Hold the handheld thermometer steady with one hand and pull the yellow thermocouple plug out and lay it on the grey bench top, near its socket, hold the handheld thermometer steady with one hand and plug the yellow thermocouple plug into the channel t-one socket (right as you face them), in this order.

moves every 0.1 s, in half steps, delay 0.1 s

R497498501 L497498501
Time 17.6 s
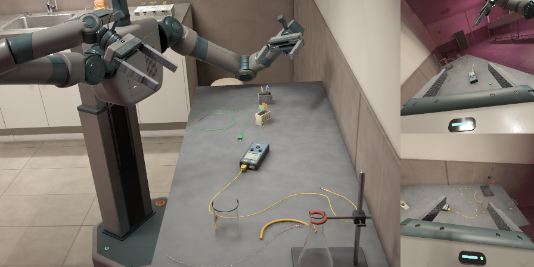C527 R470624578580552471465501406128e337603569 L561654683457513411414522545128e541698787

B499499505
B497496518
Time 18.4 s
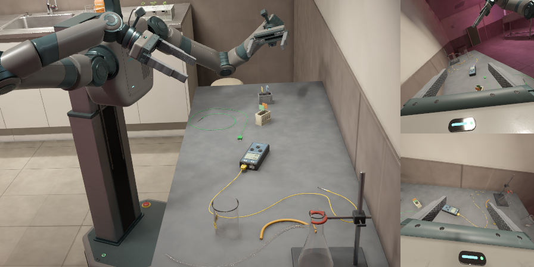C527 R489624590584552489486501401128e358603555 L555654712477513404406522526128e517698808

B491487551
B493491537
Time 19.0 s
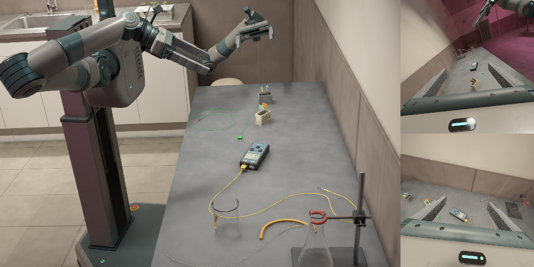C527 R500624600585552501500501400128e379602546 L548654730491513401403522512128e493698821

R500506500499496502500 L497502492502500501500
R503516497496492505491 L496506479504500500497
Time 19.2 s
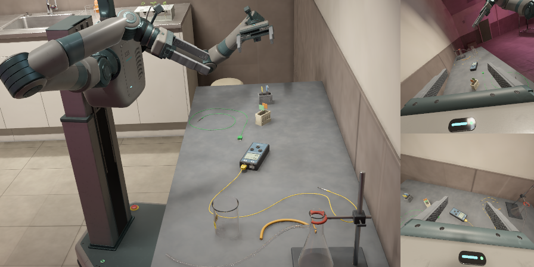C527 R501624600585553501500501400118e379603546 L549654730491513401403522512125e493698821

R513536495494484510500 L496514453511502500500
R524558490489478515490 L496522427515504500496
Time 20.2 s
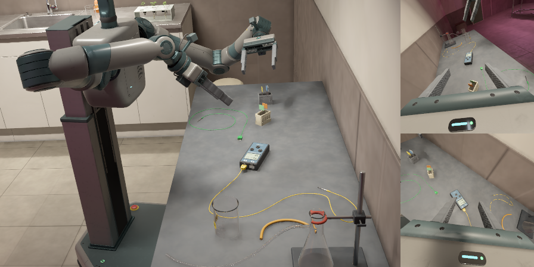C527 R512655596563575520542489410070e391600545 L547668691485540410404517524109e510693802

R531604489481458525500 L489554370531504498500
R527604492481460525490 L491556371531504498497
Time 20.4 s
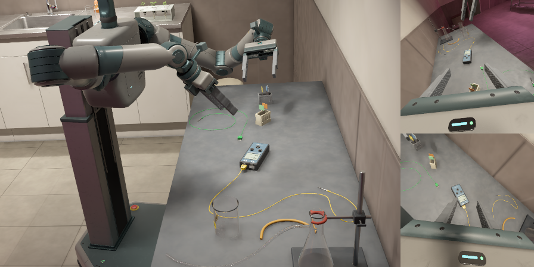C527 R515663594555580523553488416060e398598546 L547672680483548414405515527105e514691794

R526606494483460525500 L490558372529506499500
R524606495483460525490e617506516 L489560374529506499497
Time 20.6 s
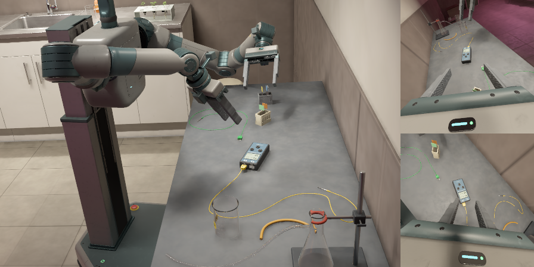C527 R517672593546585525562488423050e406596547 L546677670482555418405513529102e518689785

R523606497483460525500e620514519 L487562375529506499500
R520606499483460525490 L486564377529504497496
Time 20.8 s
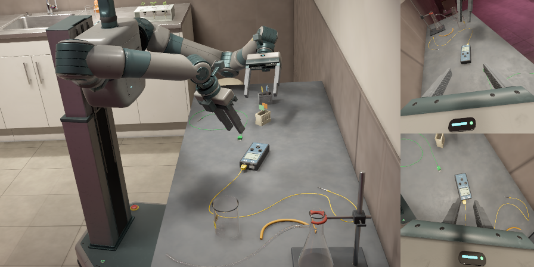C527 R520680593537590525571490431040e415596548 L546682660480561423406510532099e521687775

R514602502484460524500 L484568381529504497500
R511596505484462524500 L484570387529504497497
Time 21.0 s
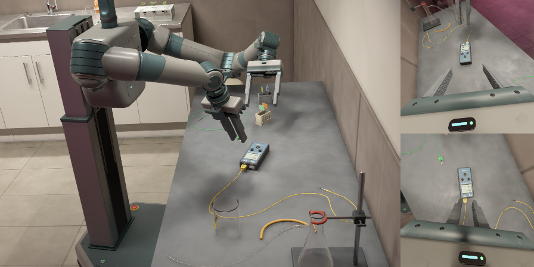C527 R521689592527593524579493440030e424597550 L545687650479567429407508535095e523685765

R508584506485468520500 L483572395527504498500
R506572507487472516500 L482570408525504497500
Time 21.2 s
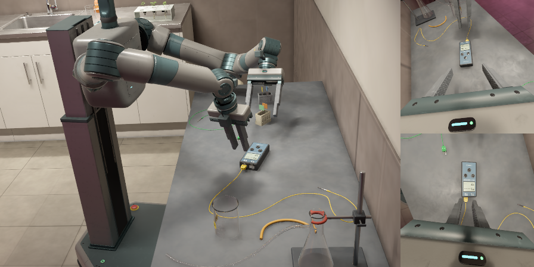C527 R522697593519596523586496449030e433598552 L543693640479573435407505536092e524682755

R501554507490480513500 L481566425522504498500
R500538506492484510500 L483558441518502499500
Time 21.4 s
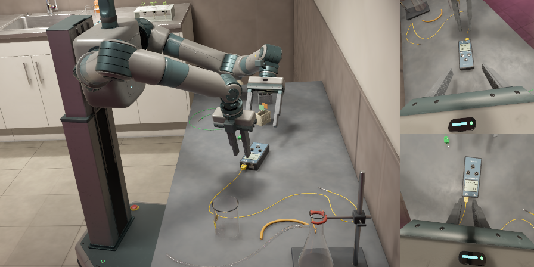C527 R523703593512597521589498455030e440600554 L542699633478577440408503538092e524680746

R498522506 L486546460513502499500
R498512504 L489534474510500498500
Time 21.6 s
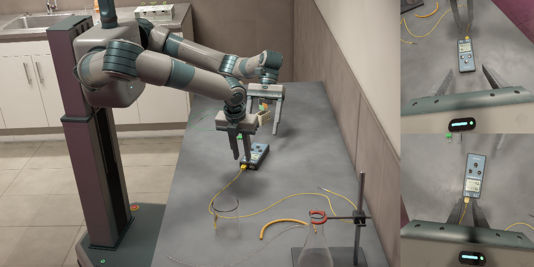C527 R523706593509598519591500459030e444601556 L541704628477580445408501539092e524679740

L493522486507500499500
L494512493
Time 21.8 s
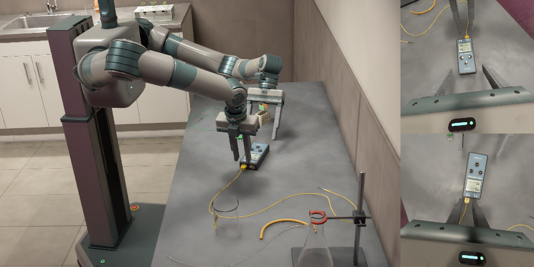C527 R523707593508598519592500460030e446601557 L540707626478582447408500539092e523678736

hold
R498498504
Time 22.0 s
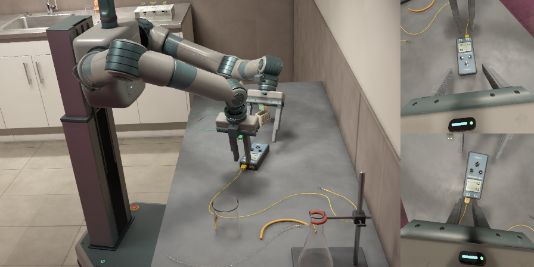C527 R523707593508598519592500460030e446601557 L540708625478582448408500539092e523678735

hold
hold
hold
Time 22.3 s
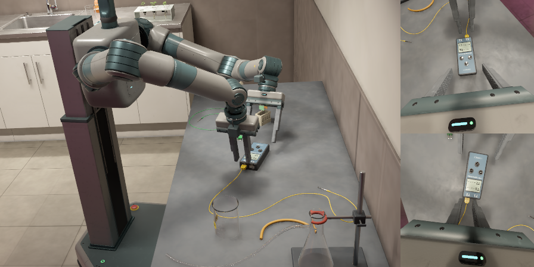C527 R523707593508598519592500460030e446601557 L540708625478582448408500539092e523678735

hold
R498494506 L498496506
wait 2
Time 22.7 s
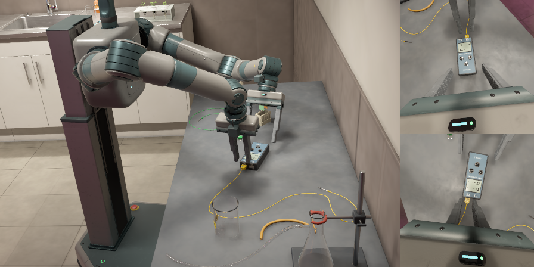C527 R523707594508598519592500460030e446601557 L540708625478582448408500539092e523678735

L497496503
hold
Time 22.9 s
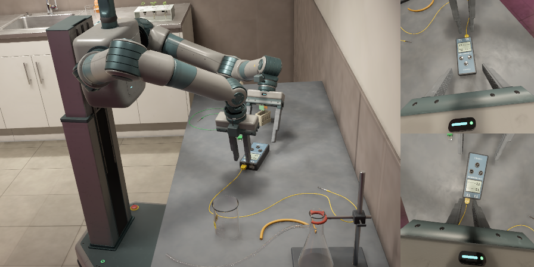C527 R523707594508598519592500460030e446601557 L540708625478582448408500539092e523678735

hold
R495502496 L496508490500502500500
R494508493 L492520477500502500496
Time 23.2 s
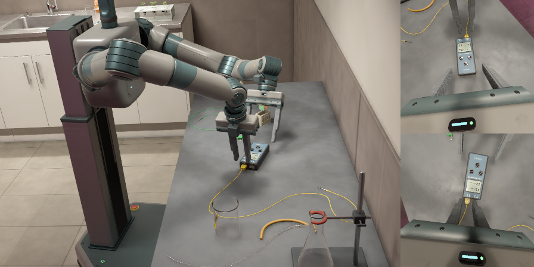C527 R523707594508598519592500460030e446601557 L540708625478582448408500539092e523678735

R496524494 L488534467498502499500
R498536499 L486542466498502499496e480520466
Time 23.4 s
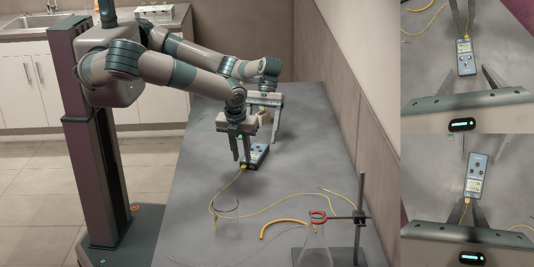C527 R523707593508598519592500460030e446601557 L539709624477582448408500540088e522678733

R500540504 L489536474e482520471
R501534507499500502495 L492526484500502500494
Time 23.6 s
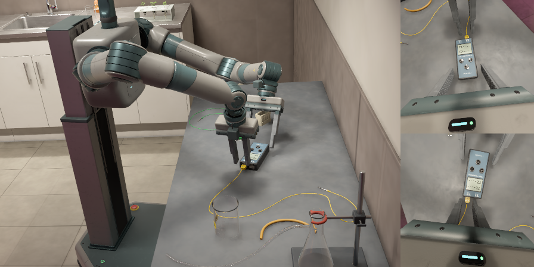C527 R523710593508598519592500460030e446602556 L538712621477582448408500540084e521680731

R500524506
R500512506498500499500 L496504498
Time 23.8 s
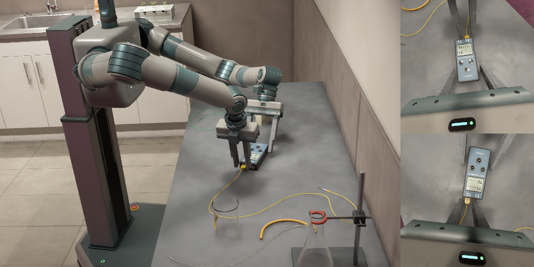C527 R523714593508598519592500460025e448604557 L538715619477582448409500541078e520681729

hold
hold
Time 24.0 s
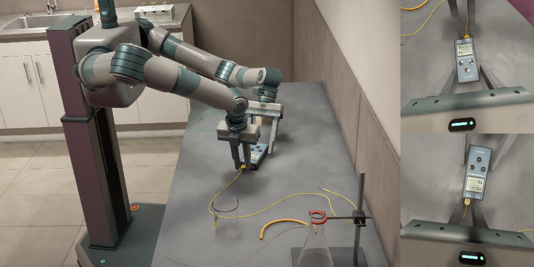C527 R523715593508598519592500460025e449604557 L538716618476582448409500541078e519681729

hold
L498498504498500499460
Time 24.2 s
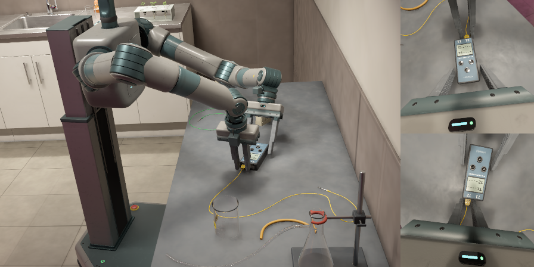C527 R523715594508598518592500460025e449604557 L537716618476582448409500541078e519681729

L498498504498500499460
L498498504500500500460
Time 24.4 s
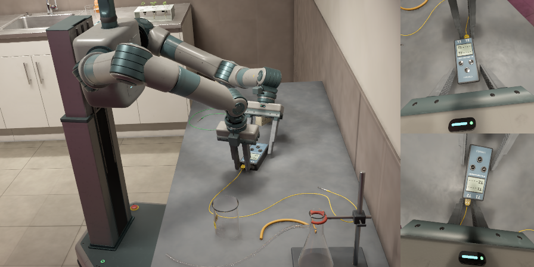C527 R523715594508598518592500460025e449604557 L537716618477582448409500541074e519681729

L497498501500500500490
R499498502500500500497 L497498501500500500490
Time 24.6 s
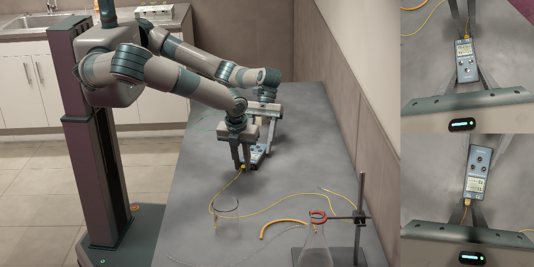C527 R523715594508598518592500460025e449604557 L537716618477582448409500541063e519682729

L497500501500500500490
R497498501500500500486 L499502502
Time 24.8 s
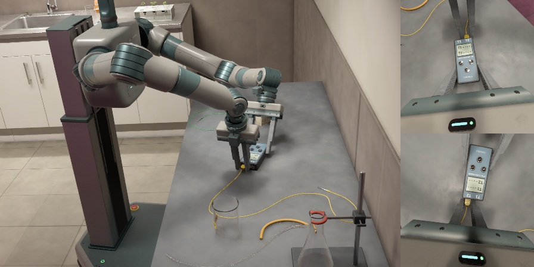C527 R523715594508598518592500460022e449604557 L537716618477582448409500541063e519682729

hold
hold
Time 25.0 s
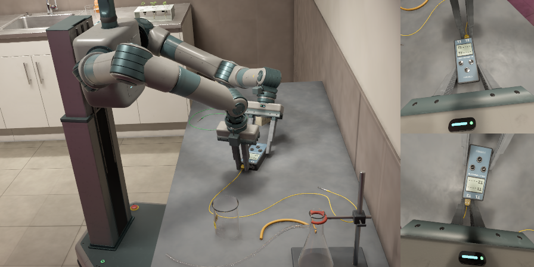C527 R523715594508598518592500460016e449604557 L537716618476582448409500541063e519681729

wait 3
R498498499
R495498496
R494498493 L498502504
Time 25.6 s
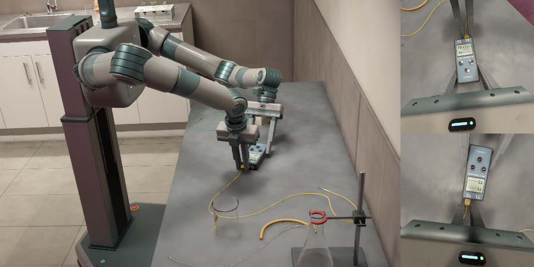C527 R523715594508598518592500460016e449604557 L537716618476582448409500542063e519681729

R492498488 L498502504
R489498485
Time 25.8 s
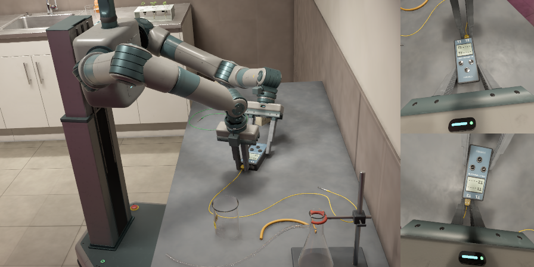C527 R523715593508598519592500460016e448604557 L537716618476582448409500541063e519681728

R488496482
R489496480
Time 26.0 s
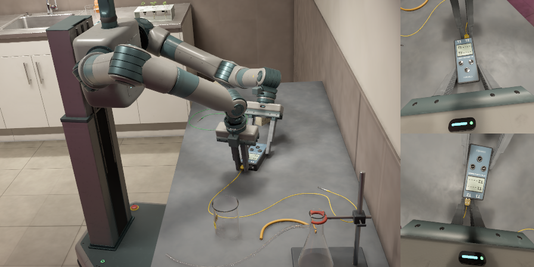C527 R522716592508598519592500460016e448605556 L537716618477582448409500541063e519681728

R489496480
R490498483
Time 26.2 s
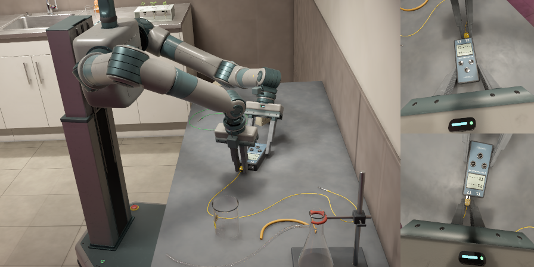C527 R521715591508598519592500460016e446605555 L537716618476582448409500541063e519681728

R493498486
R495498491
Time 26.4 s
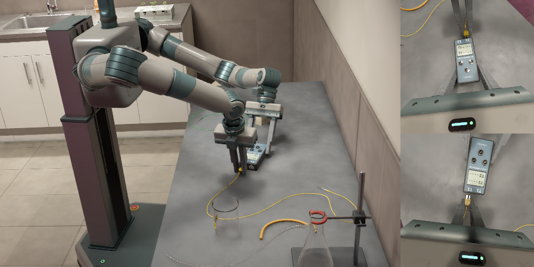C527 R521715589508598518592500460016e445605555 L537716618476582448409500541063e519681729

hold
hold
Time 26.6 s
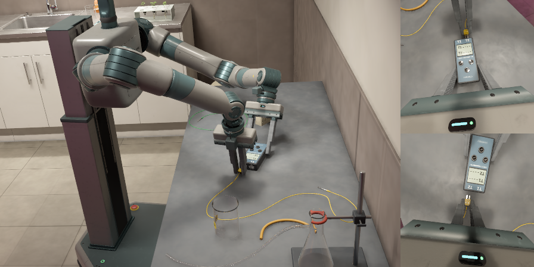C527 R520715588508598518592500460016e445605554 L537716618477582448409500541063e519681729

hold
R502498496
R505500489500502500500
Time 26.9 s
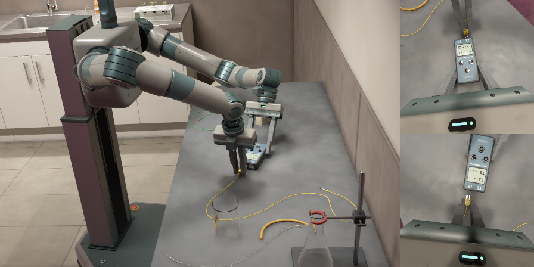C527 R520715588508598518592500460016e445605554 L537716618477582448409500541063e519681729

R509506482
R511512479
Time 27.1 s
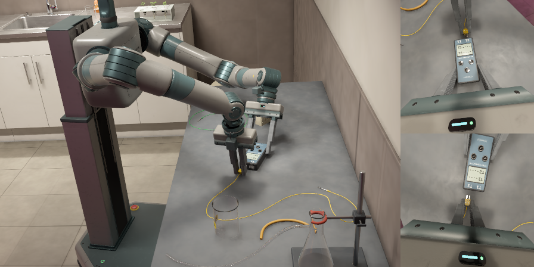C527 R521715587508598518592500460016e445605554 L537716618477582448409500541063e519681729

R509512482
R506512492e509516499
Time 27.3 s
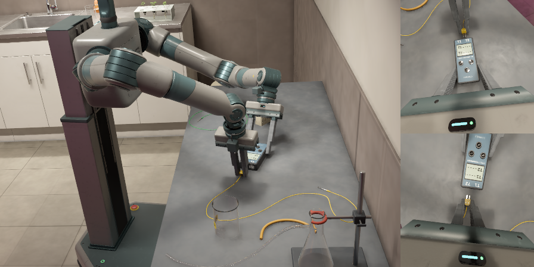C527 R522716585508598518591500459016e445606554 L537716618477582448409500541063e519681729

Re507514499
hold
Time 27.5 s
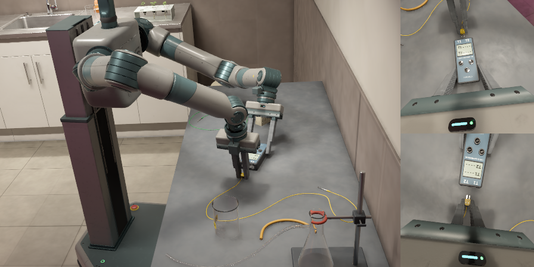C527 R522718584508598518591500459016e446608554 L537716618477582448409500541063e519681729

hold
hold
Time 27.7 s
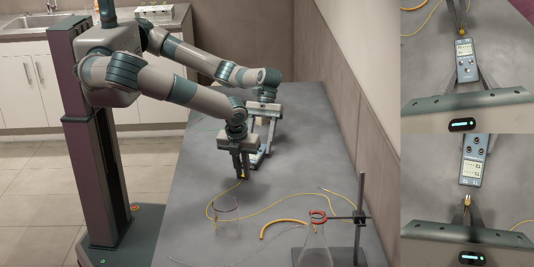C527 R523718584508598518591500459016e446608554 L537716618477582448409500541063e519681729

R497498501497500501515
R497498501499500502508
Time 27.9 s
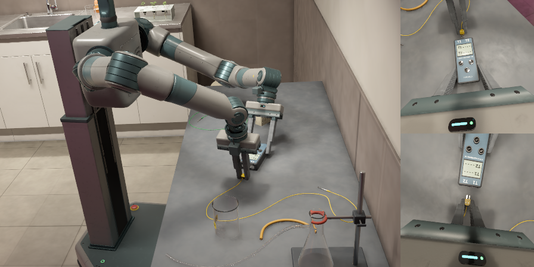C527 R523718584508598518591500459016e446608554 L537716618477582448409500541063e519681729

hold
R499488502500502500506
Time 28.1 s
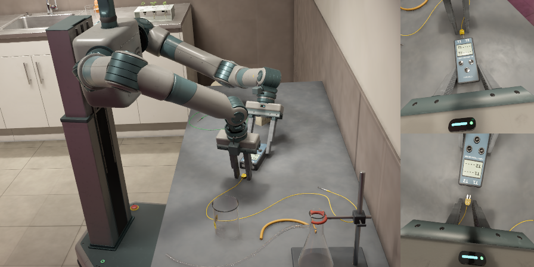C527 R522718584508598518591500459024e446608554 L537716618477582448409500541063e519681729

R499476502
R499458502
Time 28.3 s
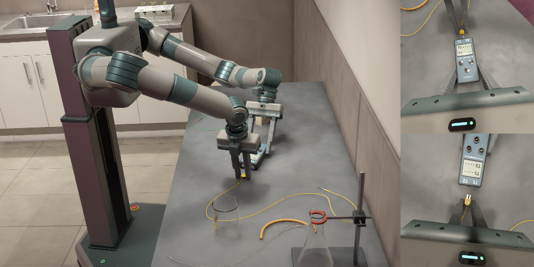C527 R523718584508598518591500459031e446608554 L537716618477582448409500541063e519681729

R498446504
R498450504
